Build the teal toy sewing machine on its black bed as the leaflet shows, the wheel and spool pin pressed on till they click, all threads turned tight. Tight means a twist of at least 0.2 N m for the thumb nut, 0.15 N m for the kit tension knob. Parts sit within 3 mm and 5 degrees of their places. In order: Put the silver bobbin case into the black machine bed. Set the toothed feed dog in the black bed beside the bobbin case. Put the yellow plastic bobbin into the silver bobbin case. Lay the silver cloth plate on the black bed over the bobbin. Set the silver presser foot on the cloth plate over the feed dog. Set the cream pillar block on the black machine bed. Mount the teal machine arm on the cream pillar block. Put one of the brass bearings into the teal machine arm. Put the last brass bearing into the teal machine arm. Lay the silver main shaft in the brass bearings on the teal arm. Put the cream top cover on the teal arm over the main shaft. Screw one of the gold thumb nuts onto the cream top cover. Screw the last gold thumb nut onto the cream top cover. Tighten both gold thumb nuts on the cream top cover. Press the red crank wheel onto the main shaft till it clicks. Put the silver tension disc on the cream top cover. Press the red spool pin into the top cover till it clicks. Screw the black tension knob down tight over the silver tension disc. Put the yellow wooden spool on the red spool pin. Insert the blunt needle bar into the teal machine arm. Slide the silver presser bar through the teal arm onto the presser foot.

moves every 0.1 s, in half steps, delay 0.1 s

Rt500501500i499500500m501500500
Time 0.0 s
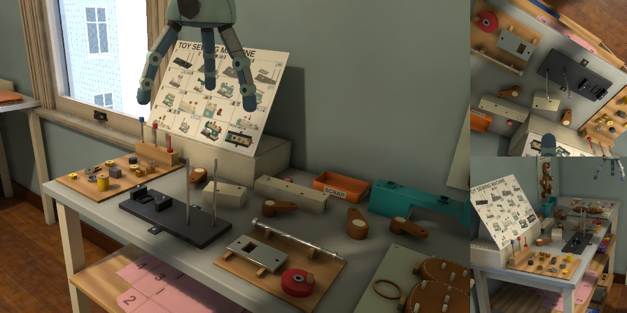C522 R489527379500600500419499558142t500418647i571541647m429541647e416441338

R495498504t500512500i490494500m510494500
R489496512
R479504525t500510499i491495499m509495499
R469520538498498501500t500507499i491495499m509495499
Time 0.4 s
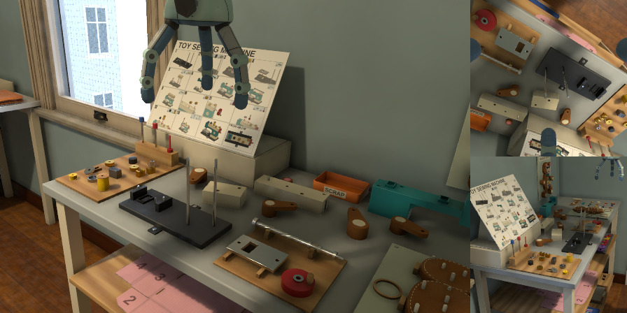C522 R487527381500600500419500558123t500430647i560535647m440535647e415441338

R460532546t500506500i490495500m510495500
R457536551500498500500t500505500i490494500m510494500
R454538554500498500500t500506500i489494500m511494500
R454538554t500507500i490494500m510494500
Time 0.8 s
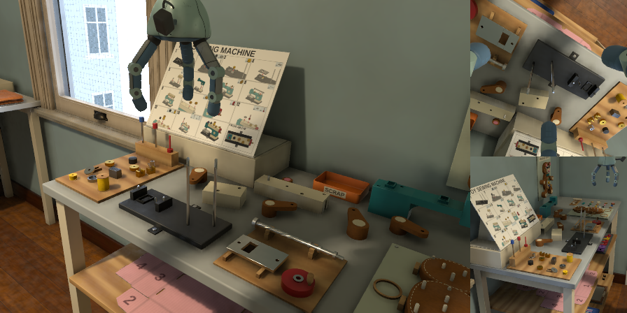C522 R478535392499600499418500557100t500438646i548528647m452528647e416441340

R452540555500498500500t500508500i490494500m510494500
R454538554t500509500i490494500m510494500
R455536552501498502500t500509500i490494500m510494500
R454538554501496502500t500509500i490494500m510494500
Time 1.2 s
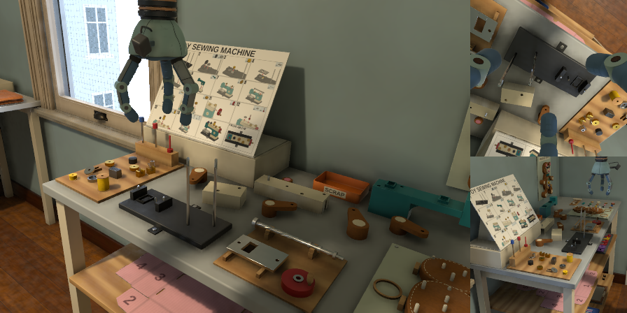C522 R466544405499600498417500555071t500450647i535520647m465520647e417443345

R452540555t500511500i490494500m510494500
R453538557500498500500t500512500i491494500m509494500
R454538554t500512500i496497500m504497500
R454538554501498502500t500512500i496498500m504498500
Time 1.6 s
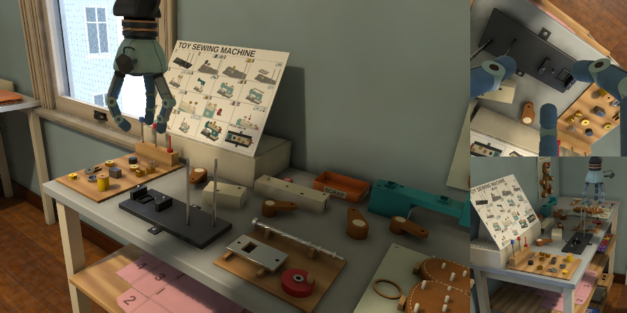C522 R457552416500600498416501554049t500463647i526515647m474515647e418445353

R455536552501496502500t500505499i492496498m508496498
R454538554t500520492i472484485m528484485
R452540555500498500500t500507498i492495497m508495497
R454538554500496500500t500519493i483490490m517490490
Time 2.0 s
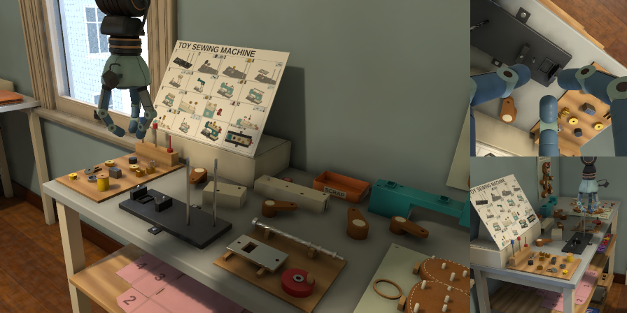C522 R447560427499600497415501552010t500480642i508504639m492504639e419449362

R454538554t500493504i516509507m484509507
R452538555503498500500
R454536554503498500500
R454538554501496502500t500496502
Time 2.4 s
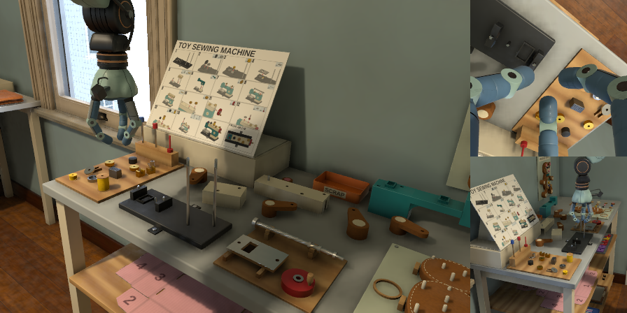C522 R437568439500600498414501550034t500474646i521512646m479512646e418455372

R454538554
R454538554502498499500
R454538554502496499500
R454538554
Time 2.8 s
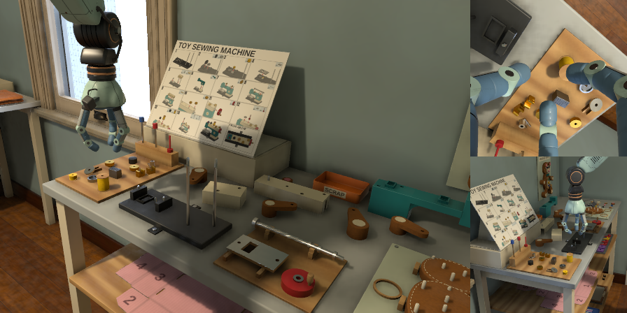C522 R427576450500600497412501548038t500473647i524513646m476513646e415462383

R452538555503496500500
R454538554
R455538552501498502500
R455540552501496502500
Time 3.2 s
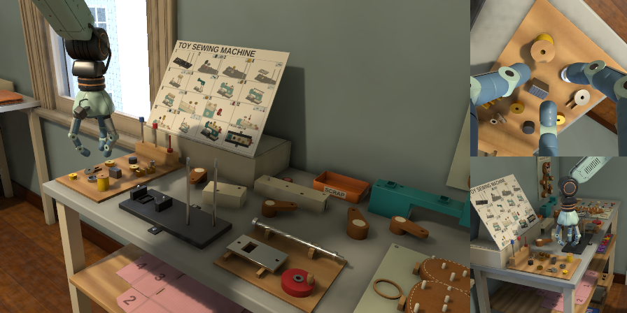C522 R417585462500600498411501546038t500473647i524513646m476513646e411472393

R463548543503496500500
R473554530503496500500
R486550517
R495540507
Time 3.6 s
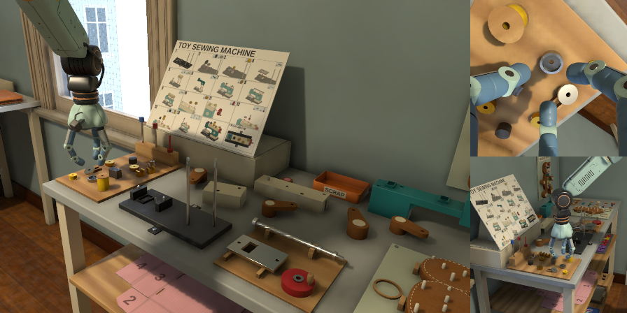C522 R410596469500600498410500544038t500473647i524513646m476513646e408481400

R498524501
hold
hold
R500502500
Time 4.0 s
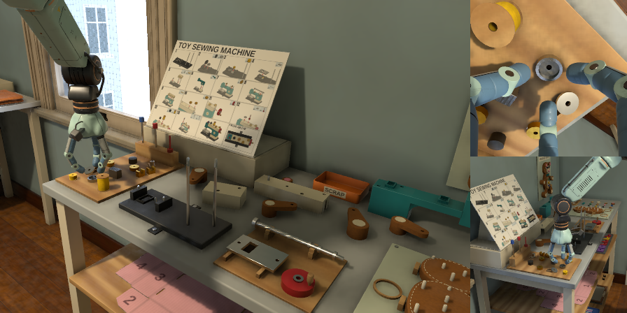C522 R410599470500600499410500544038t500473647i524513646m476513646e408483401

R500518497
R498534494
R499536496
R499528498
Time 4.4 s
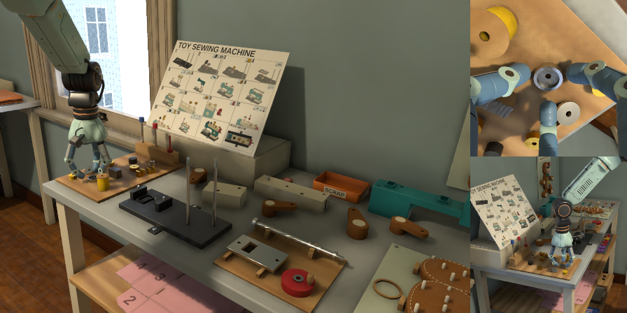C522 R410604469500600499410500544038t500473647i524513646m476513646e408486403

R500516500
hold
Ri500501501m500501501
Rt500499500
R500506500t500505500i497499501m503499501
R500504500i496498500
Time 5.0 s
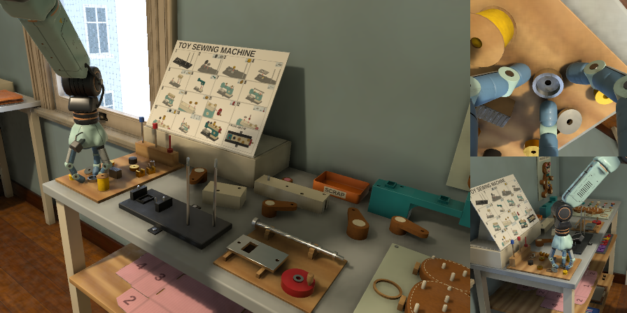C522 R410605469500600499410500544037t500474647i524513646m477513646e408486403

R500500500t500505500m504498500
Rt500505500i495498500m505498500
Ri496498500m505498500
Rt500501499i498499499m502499499
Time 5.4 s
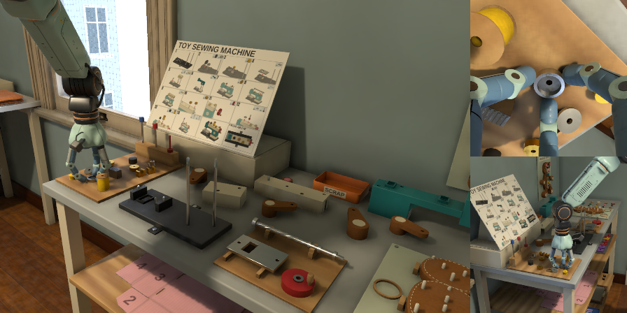C522 R410605469500600499410500544028t500480647i519511647m480511647e408486403

Rt500504498i495497497m506497497
hold
R500498500m505497498
R500490500
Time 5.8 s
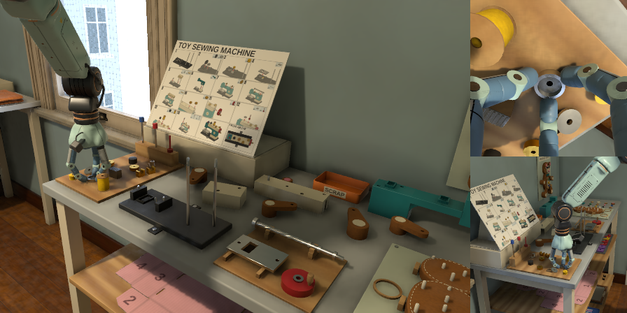C522 R410605469500600499410500544025t500481646i518510646m482511646e408486403

R500484500
R500478500
R499476498
R500484500
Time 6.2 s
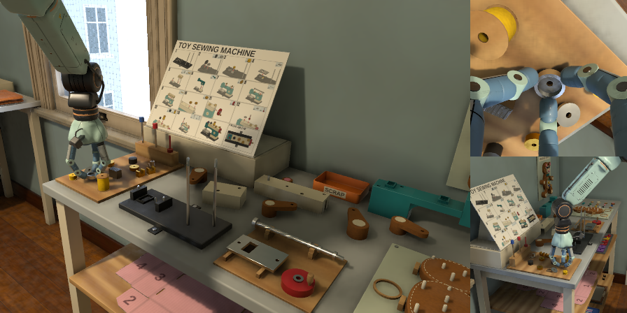C522 R410602469500600499410500544025t500481646i518510646m482510646e408484401

hold
R500500500
hold
R502496499500502500500
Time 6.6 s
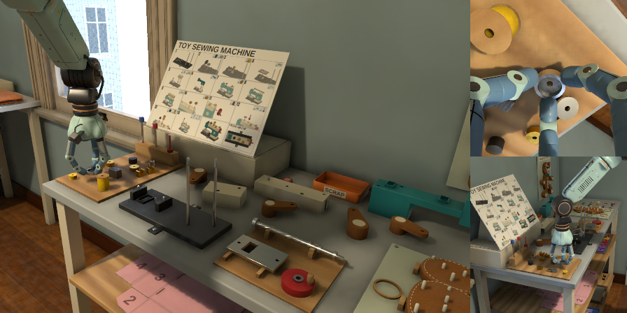C522 R410600469500600499410500544025t500481646i518510646m482510646e408483401

R505476496500512500500
R514456491500526500500
R538450474500544500500
R565456457500556500500
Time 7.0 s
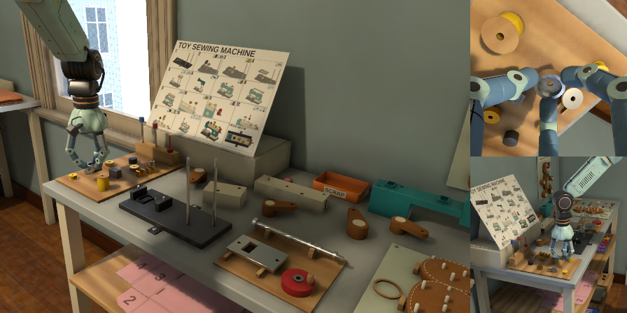C522 R416591465500600499424500565025t500481646i518510646m482510646e410477397

R585474446500556500500
R590492442497552500500
R591500441497550500500
R593500439499550498500
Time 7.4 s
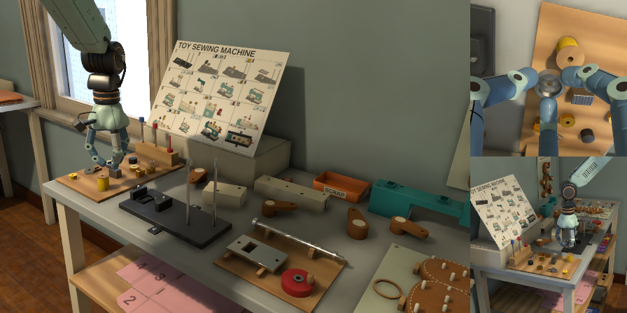C522 R433589454499600499451501587025t500481646i518510646m482510646e419470389

R591500438499552498500
R588502440499552498500
R584514444499554498500
R573528453499554498500
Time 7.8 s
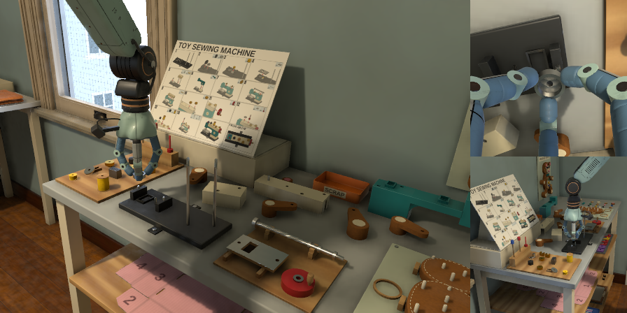C522 R452590441499600499489501599025t500481646i518510646m482510646e428468383

R546542470499542498500
R517544489499524498500
R503530497500510500500
R500510500502504499500
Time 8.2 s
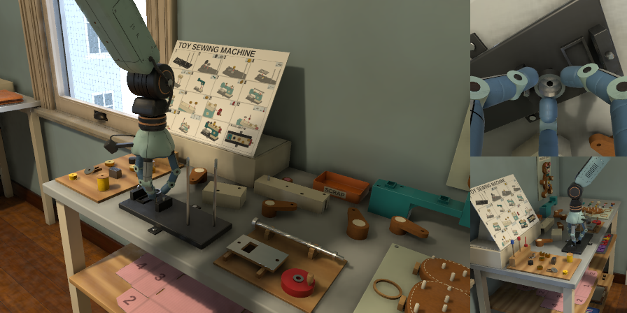C522 R458598437499600498510502599025t500481646i518510646m482510646e432472385

hold
hold
R500508500
R501514502
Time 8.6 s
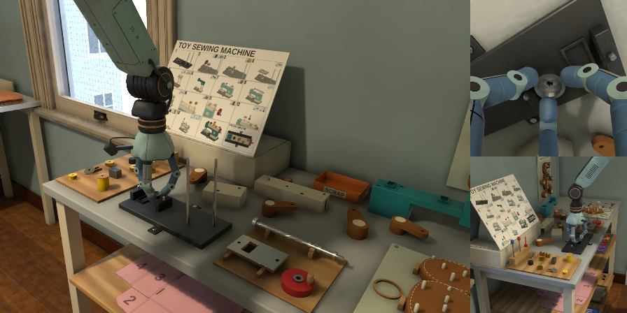C522 R458599437500600499511501599025t500481646i518510646m482510646e432472385

R501512502
hold
hold
hold
R500506500i496497499m505498498
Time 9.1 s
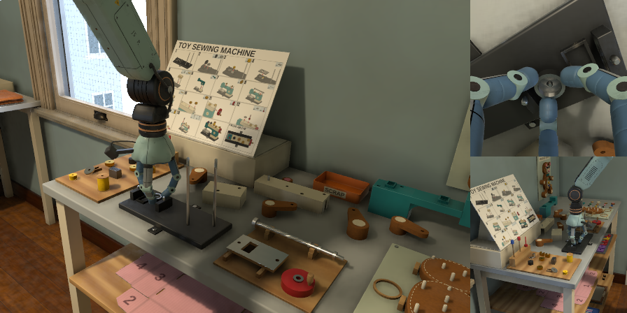C522 R458601437500600499511501599025t500481646i518510646m482510646e433473386

R500514500
hold
R500504500
hold
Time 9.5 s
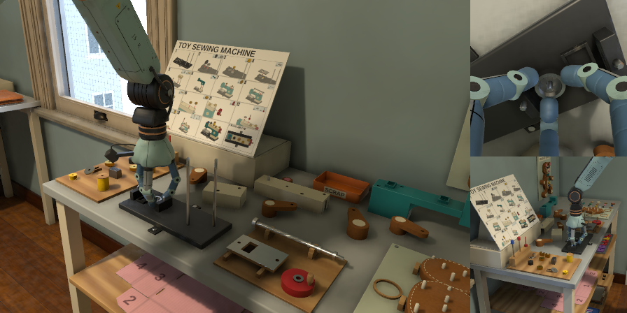C522 R458602437500600499511501599025t500481646i519510646m482511646e433474387

hold
Rt500503499i496498499m503498499
Rt500501500i499499500m501499500
Rt500499500i501501500m499501500
Rt500497500i503502500m497502500
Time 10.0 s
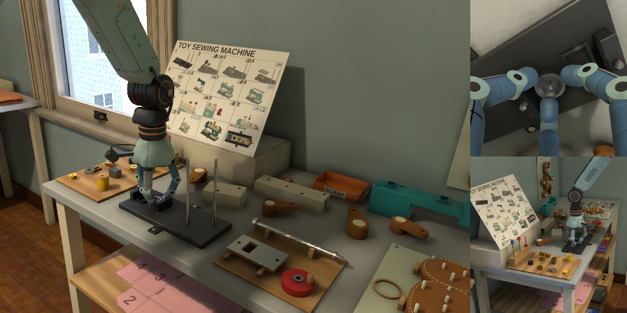C522 R458602437500600499511501599027t500479646i519510647m481512646e433474387

Rt500495500i505503500m496502500
Rm496502500
hold
Ri504502501
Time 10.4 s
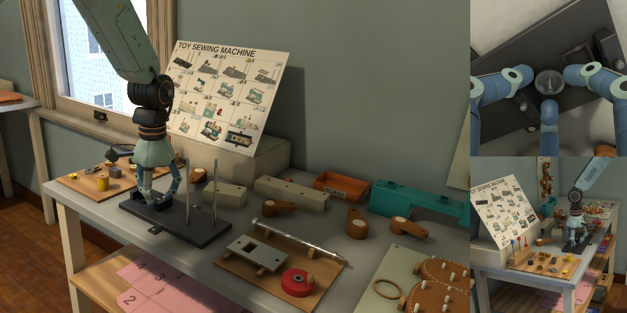C522 R458602437500600499511501599034t500475646i521512646m477514646e433474387

R500500500i505502501
R500492500i505503501
R500484500
R500478500i500501500
R500476500i498499500
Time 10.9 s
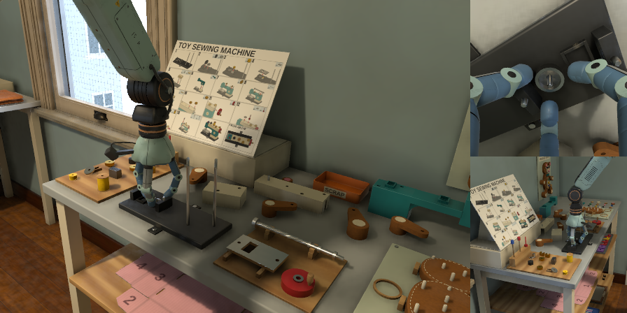C522 R458600437500600499511501599038t500475646i526514647m477514646e433472385

R500486500t500498500m500499500
hold
R500500500
Rt500499500
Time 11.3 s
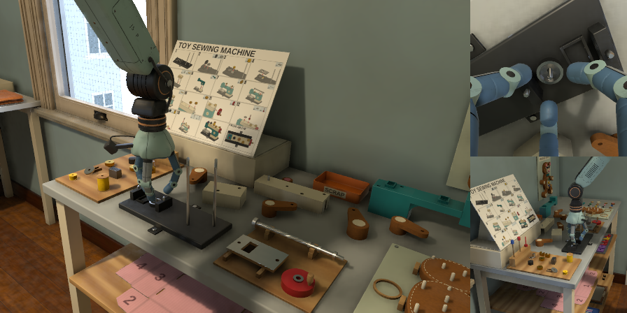C522 R458598437500600499511501599038t500473646i524513647m477513646e432471385

R500496500500498500500t500495500i504503500m495503500
R495480504500494497500
R489466512502488493500
R470468533507480489500
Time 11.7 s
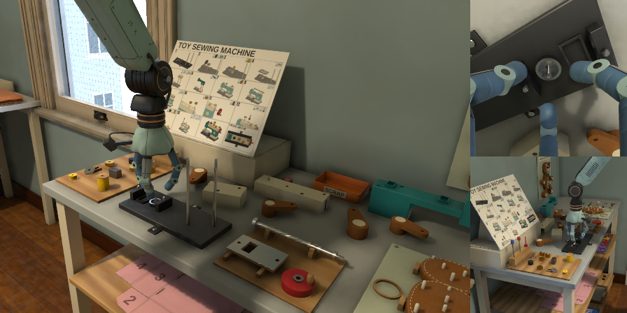C522 R457594438502600500506500600047t500469646i527516647m473516646e430469383

R450478556508474488500
R439490568510474487500
R436498573510474487500
R436500573511472488500
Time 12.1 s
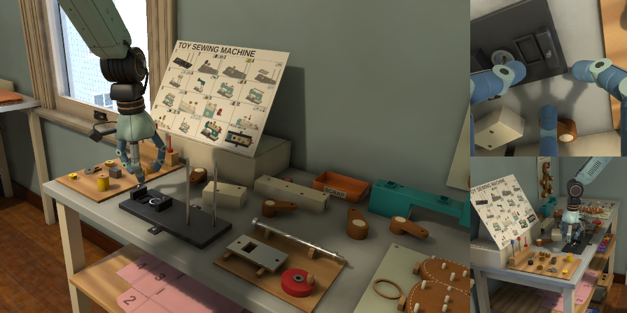C522 R444591454512599509483493598048t500468646i528516647m472516646e422468387

R436500576511472488500
R436500573512474490500
R434502575512472490500
R438504569514472491500
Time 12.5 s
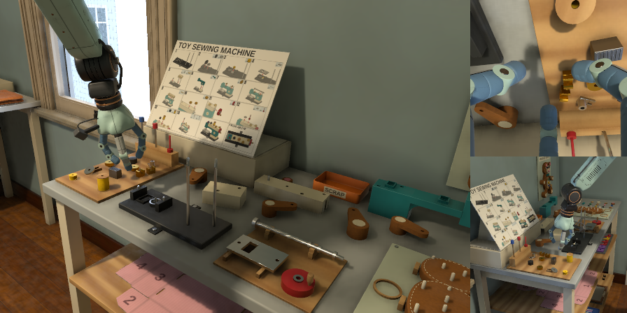C522 R432591468517597519465488593048t500468646i528516647m472516646e414472392

R446512560512472493500
R468524537509480495500
R487532516507488496500
R497522503504494499500
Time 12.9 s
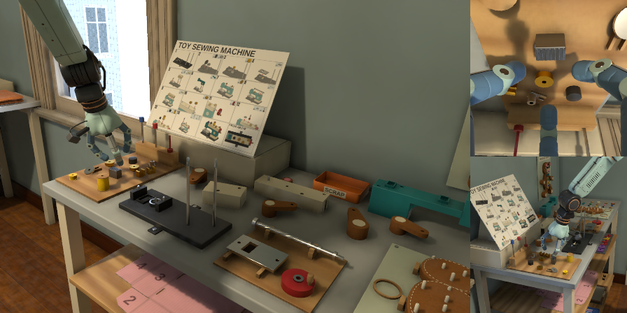C522 R424595477517594528451484586048t500468646i528516647m472516646e410477396

R500508500
hold
hold
R501512502
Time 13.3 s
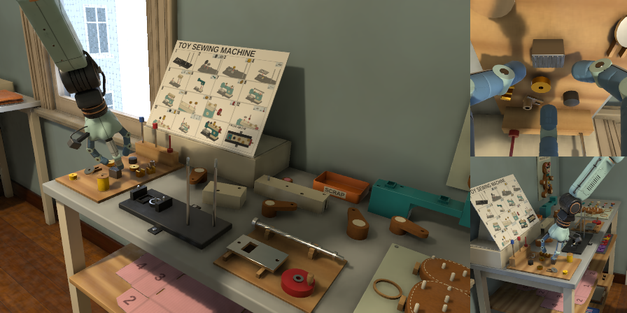C522 R424596478517594529450483585048t500468646i528516647m472516646e410477397

R503524500
R503526500
R500522500
hold
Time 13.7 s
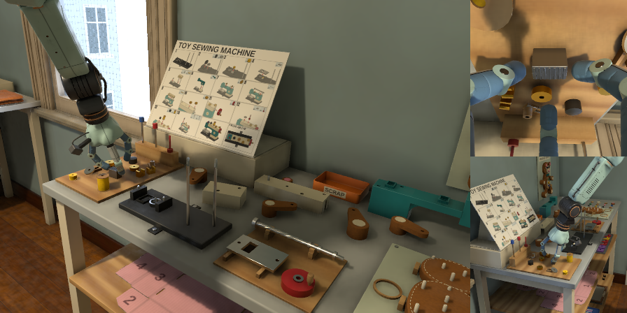C522 R424601478517594529450483585048t500468646i528516647m472516646e411480399

R499504498
hold
hold
Rt500505500i495497500m504497500
Rt500511500i490494500m510494500
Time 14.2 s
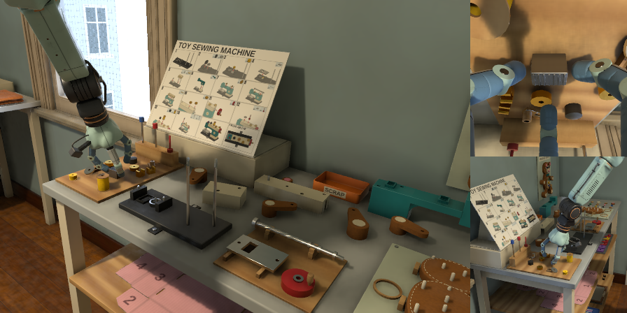C522 R424602477517594529450483585048t500468646i528516647m472516646e411480399

Rt500511500i490494500
Rt500501500i498499499m501499500
Rt500502498i496496497m502499498
Rt500504497i493493495m504498497
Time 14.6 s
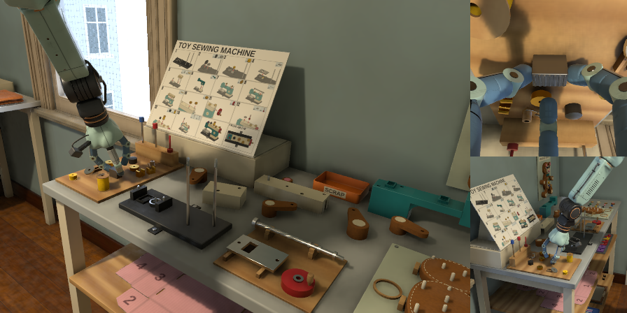C522 R424602477517594529450483585034t500475647i521514647m479512646e411480399

Ri494494497
Rt500507498i493494498m505498499
R500498500i494494498
R500492500
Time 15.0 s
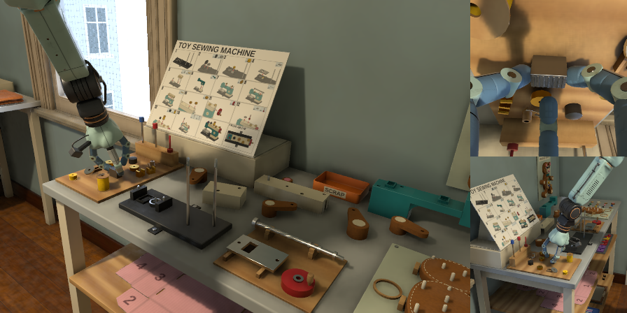C522 R424602477517594529450483585028t500476646i520514646m484509644e411480399

R500484500i495492497
R500478500
R500476500
R500484500
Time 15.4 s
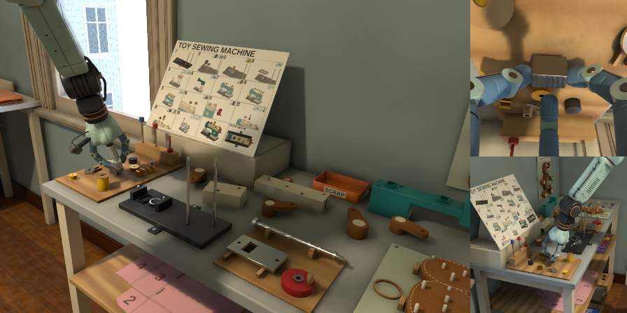C522 R424598477517594529450483585027t500476646i520514646m486509644e410478397

R500494500
hold
hold
R502484499500512503500i495491497
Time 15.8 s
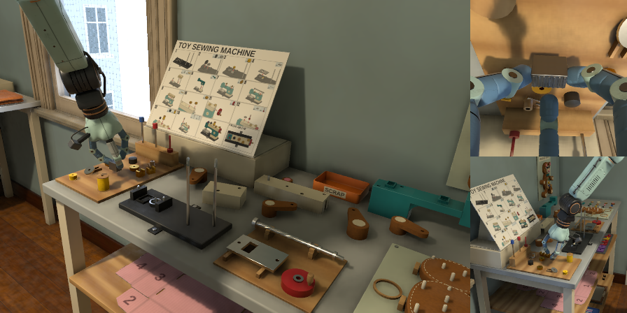C522 R424597478517594529450483585027t500476646i520514646m486509644e410477397

R506468495497528505500
R518462478495548509500
R532468461493564511500
R548480442493572511500
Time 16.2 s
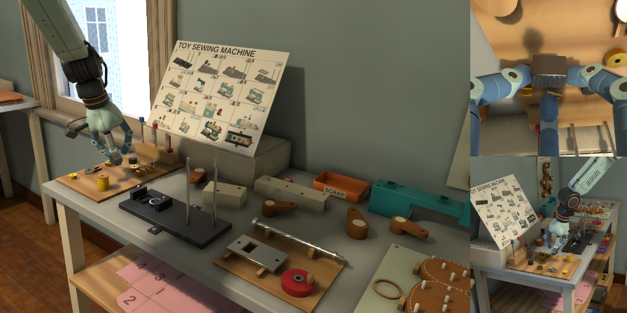C522 R429589471520596518489484598028t500476646i520513646m486509644e411473394

R558492429492574509500
R563500422491574508500
R563502422492576506500
R563502425492576506500
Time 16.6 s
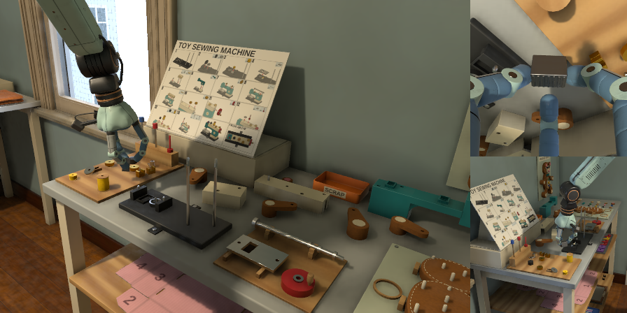C522 R441589456519598503538490592028t500476646i520513646m486509644e417470390

R561504426491576505500
R550520441491574502500i496491497
R535536458492568499500
R519542476492550499500
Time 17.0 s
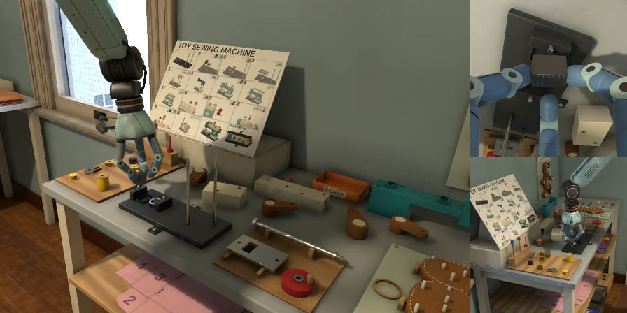C522 R452593443514598487581496558028t500476646i521512646m486509644e424472389

R506538492494528499500
R500524500499512498500
hold
hold
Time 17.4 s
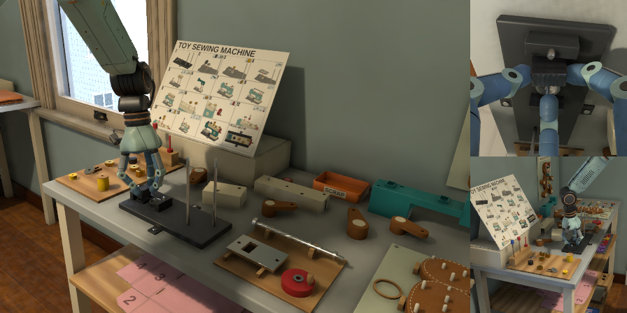C522 R452599441513598483588497547028t500476646i521512646m486509644e426477392

hold
R502498499504504505500
R503498497508506506500
R506500498
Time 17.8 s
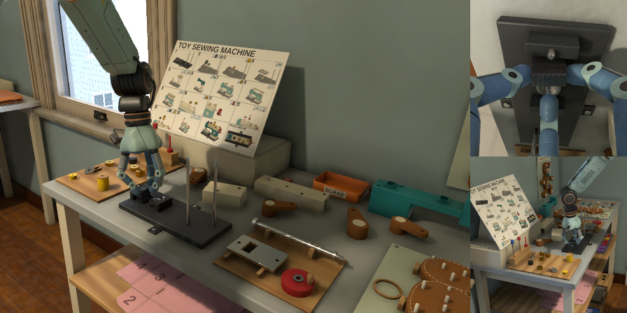C522 R453598441510598486589497545028t500476646i521512646m486509644e427476391

R504504499501502502500
R503504500
R504504499
R506502498
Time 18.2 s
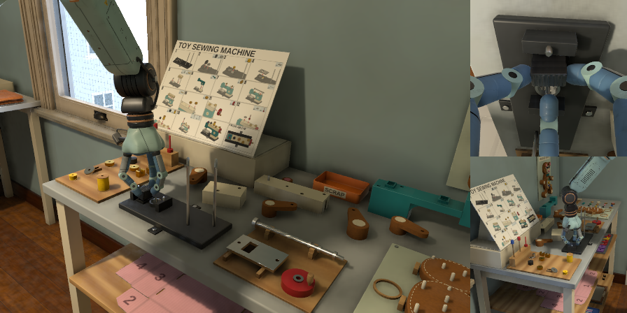C522 R454599441509599486590498544028t500476646i521512646m486509644e427476391

hold
R503502497
hold
R499502498498500491500
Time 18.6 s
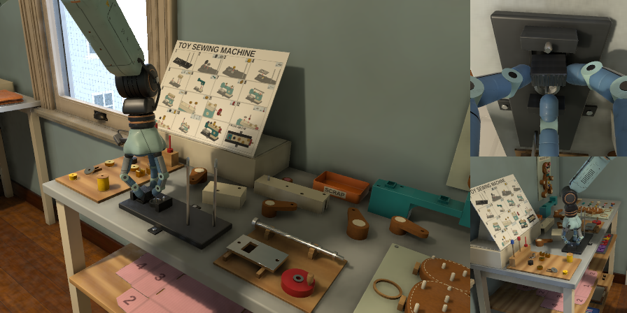C522 R454599441509599486590498544028t500476646i522512646m486509644e428476391

R496502501496500485500
R491504502496500483500
R494504502496500483500
R494502502497500487500
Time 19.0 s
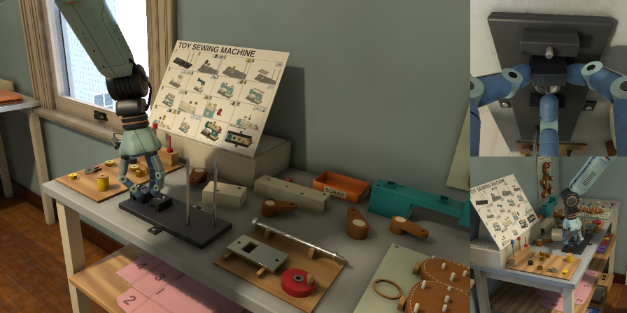C522 R453600441521596483589488544028t500476646i522512646m486509644e424477393

R494502502497500490500
hold
R498500501500500497500
hold
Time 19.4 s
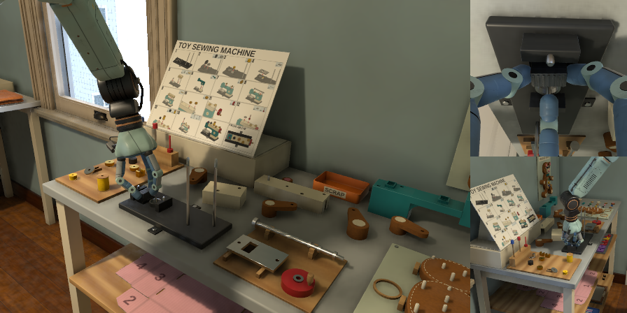C522 R453600441525595482588485544028t500476646i522512646m486509644e422477394

hold
Rt500505498i495494498
Rt500502499i498498499
Rt500499500i501500500m499501500
Rt500497500i503501500m497502500
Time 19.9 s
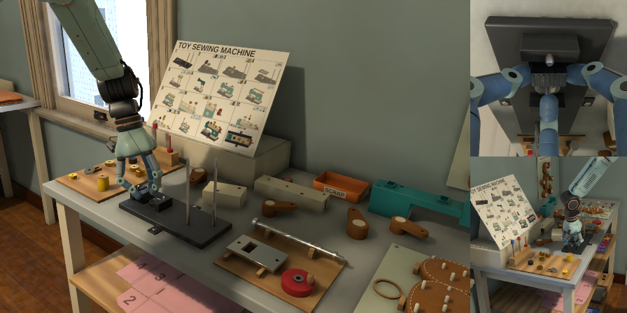C522 R453600441526595482588485545029t500475646i522513647m486509644e422477394

Rt500495500i505502500m495503500
Rt500493500i506503500m491505502
Rt500495500i504502500m491505502
Rt500498500m492504502
